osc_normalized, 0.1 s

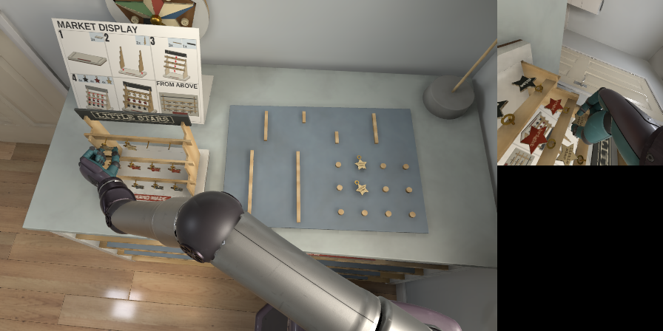R 474 661 169, 94 3 -33, -2 100 3, 7, tips 15 31 124, 15 63 125, 7 44 66, -10 41 59, -21 40 54. Base. Camera 122 230 988, 38 7 -92, 9 -100 -4

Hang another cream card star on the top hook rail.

[0.012, 0.000, -0.005, 0.000, 0.000, 0.000, 1.00, 0.000, 0.000, 0.000, 0.000, 0.000, 0.000, 0.000, 0.000, 0.000, 0.000, 0.000, 0.000, 0.000, 0.000, 0.000, 0.000, 0.000, 0.000]
